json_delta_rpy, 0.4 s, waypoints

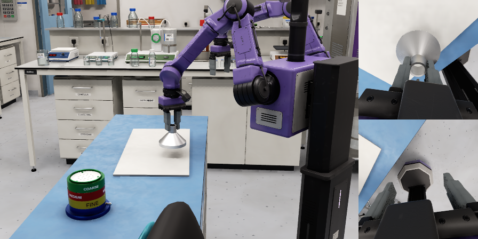R 508 -123 269, 0 0 -100, 0 -100 0, 94. L 381 318 123, 0 0 -100, -30 -96 0, 30. Camera -724 1392 606, 68 -68 -28, -71 -70 -1

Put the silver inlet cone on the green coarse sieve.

{"right": {"position": {"x": 0.3, "y": 0.4, "z": -0.1}}, "left": {"position": {"x": -35.0, "y": 130.4, "z": 42.3}, "rotation": {"roll": 0.0, "pitch": 0.1, "yaw": -0.1}, "grip": 0.21}}
